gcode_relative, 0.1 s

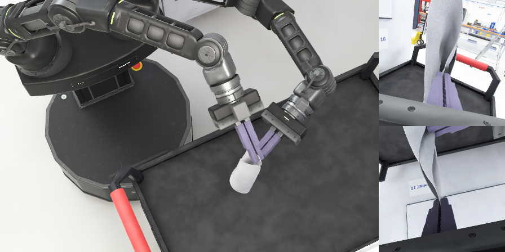R 680 219 1192, 82 3 -58, -4 100 1, 2. L 642 240 1046, 36 -90 -23, -93 -37 0, 2. Camera 1101 -72 2539, -38 13 -92, 42 91 -5

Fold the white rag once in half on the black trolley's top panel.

T1 G91 G1 X-6.1 Y-6.0 Z0.4 A3.2 B0.5 C-2.0 S0.0
T2 G91 G1 X-6.7 Y3.2 Z3.9 A2.9 B0.0 C1.0 S0.0
